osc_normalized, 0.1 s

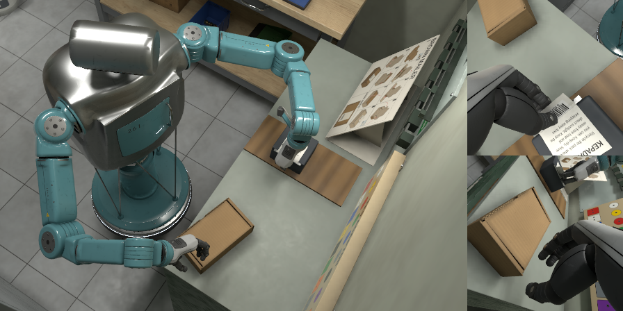R 578 -165 972, 37 3 -93, 1 100 4, 40, tips 15 20 124, 21 74 125, 4 75 125. L 512 285 950, -13 48 -86, -24 83 50, 0, tips 15 -42 124, 21 -53 125, 4 -53 125. Base. Camera 829 -365 2209, -30 36 -88, 67 74 8

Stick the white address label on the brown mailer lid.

[0.000, 0.000, 0.000, 0.000, 0.000, 0.000, 0.18, 0.000, 0.000, 0.000, 0.000, 0.000, 0.000, 0.000, 0.000, 0.000, -0.003, 0.010, 0.044, 0.000, 0.000, 0.000, 0.99, 0.000, 0.000, 0.000, 0.000, 0.000, 0.000, 0.000, 0.000, 0.000, 0.000, 0.000, 0.000]
